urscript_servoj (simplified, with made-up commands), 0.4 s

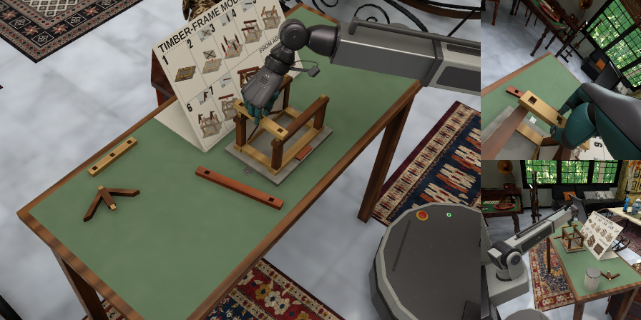R joints -20 99 211 29 -74 -57, 710 363 187, 7 -2 -100, 27 96 0, 4, tips 15 29 122, 16 63 122, 7 33 70, -8 28 65, -17 31 57. Torso joints 697. Base. Camera 347 1245 1188, 27 -57 -78, -90 -43 0
servoj([-0.3530, 1.7197, 0.211, 0.5060, -1.2895, -0.9995])
rq_move(245)
set_thumb([0.015, 0.029, 0.122])
set_index([0.016, 0.063, 0.122])
set_middle([0.007, 0.033, 0.070])
set_ring([-0.008, 0.028, 0.065])
set_little([-0.017, 0.031, 0.057])
set_torso([0.697])
set_base([0.000, 0.000, 0.0000])

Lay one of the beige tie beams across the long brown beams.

servoj([-0.3565, 1.7062, 0.208, 0.5004, -1.2690, -1.0062])
rq_move(255)
set_thumb([0.016, 0.041, 0.119])
set_index([0.017, 0.053, 0.120])
set_middle([0.007, 0.032, 0.071])
set_little([-0.016, 0.031, 0.058])
